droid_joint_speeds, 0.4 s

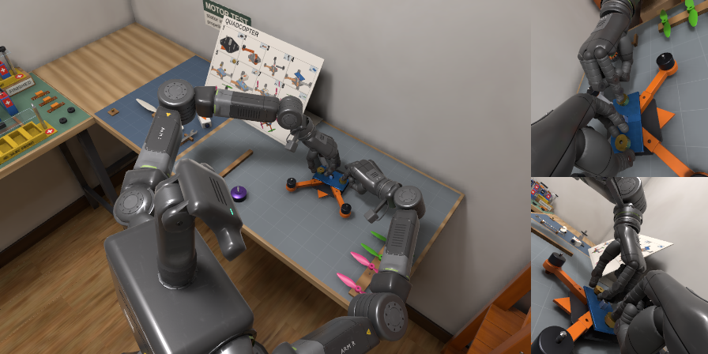R joints 78 4 -55 47 119 -60 -71, 608 128 46, 0 61 -79, -1 79 61, 0, tips 21 44 80, 17 51 125, 6 43 74, -10 40 66, -22 39 60. L joints 114 51 -108 93 104 -47 -7, 577 201 41, 0 0 -100, -71 71 -1, 24, tips 17 -27 124, 24 -65 125, 6 -66 125, -10 -42 59, -22 -41 54. Torso joints 189. Base. Camera -11 -362 935, 37 54 -76, 82 -57 0

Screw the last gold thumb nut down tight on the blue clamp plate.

[0.00, 0.00, 0.00, 0.00, 0.00, 0.00, 0.00, 1.00, 0.000, 0.000, 0.000, 0.000, -0.002, 0.000, 0.000, 0.000, 0.000, 0.000, 0.000, 0.000, 0.000, 0.000, 0.000, 0.19, -0.13, -0.19, 0.39, -1.21, -0.37, 2.38, 0.75, 0.000, 0.000, 0.000, 0.000, 0.000, 0.000, 0.000, 0.000, 0.000, 0.000, 0.000, 0.000, 0.000, 0.000, 0.000, 0.000, 0.000, 0.000, 0.000]
